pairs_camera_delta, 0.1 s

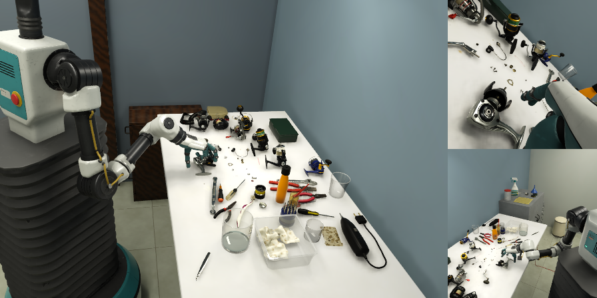R -91 50 1483, 15 85 50, 95 -26 16, 90, tips 18 -2 125, 24 103 125, 6 104 125, -10 40 66, -21 39 60. Camera 877, 8 -85 -53

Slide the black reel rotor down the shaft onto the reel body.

position x=+5 y=-26 z=+11 rotation rx=+1.0 ry=+4.1 rz=+6.2 grip=+6 thumb thumb_x=-3 thumb_y=-8 thumb_z=-1 index index_x=+0 index_y=+1 index_z=+0 middle middle_x=+0 middle_y=+0 middle_z=+0 ring ring_x=+0 ring_y=+0 ring_z=+0 little little_x=-1 little_y=+1 little_z=-1
